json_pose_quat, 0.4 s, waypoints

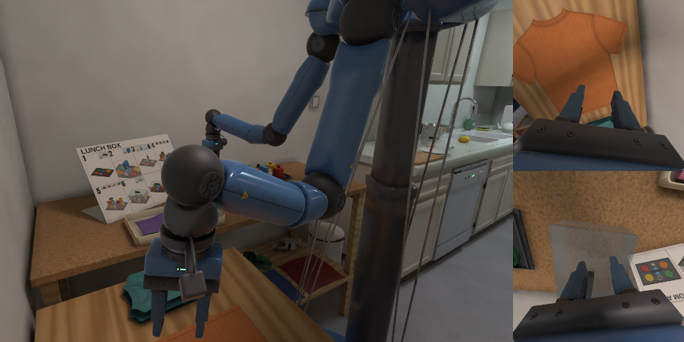R 510 -480 134, 6 -5 -100, 61 79 0, 40. L 404 529 183, 12 1 -99, 99 10 12, 47. Base. Camera 300 868 516, 0 -96 -29, -100 0 2
{"right": {"position": [0.510, -0.480, 0.134], "rotation": [0.036, 0.320, 0.946, -0.013], "gripper": 0.040}, "left": {"position": [0.404, 0.529, 0.183], "rotation": [0.042, 0.669, 0.741, 0.046], "gripper": 0.047}, "base": [0.000, 0.000, 0.000]}

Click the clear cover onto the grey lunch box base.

{"right": {"position": [0.547, -0.549, 0.128], "rotation": [0.002, 0.457, 0.889, -0.002]}, "left": {"position": [0.404, 0.529, 0.184]}}
